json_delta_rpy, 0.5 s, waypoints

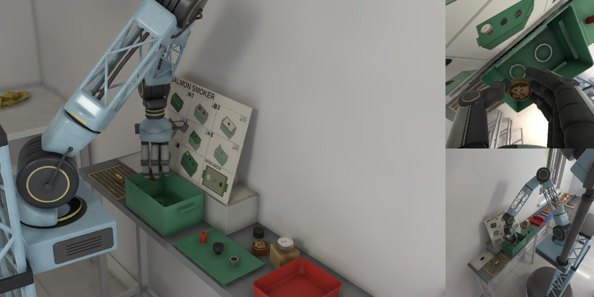R 464 261 142, 0 -7 -100, -55 -83 5, 36, tips 0 -29 175, 30 18 175, 0 30 178, -30 30 178. Camera -201 -1145 929, 49 76 -42, 85 -53 3

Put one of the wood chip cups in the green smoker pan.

{"arm": {"position": {"x": 0.5, "y": -0.3, "z": -50.1}, "rotation": {"roll": 0.1, "pitch": -0.1, "yaw": 0.0}, "grip": 0.14, "thumb": {"thumb_x": 0.0, "thumb_y": 16.7, "thumb_z": -5.9}, "index": {"index_x": 0.0, "index_y": -0.3, "index_z": -0.1}, "middle": {"middle_x": 0.0, "middle_y": -11.9, "middle_z": -3.1}, "ring": {"ring_x": 0.0, "ring_y": -13.9, "ring_z": -3.4}}}
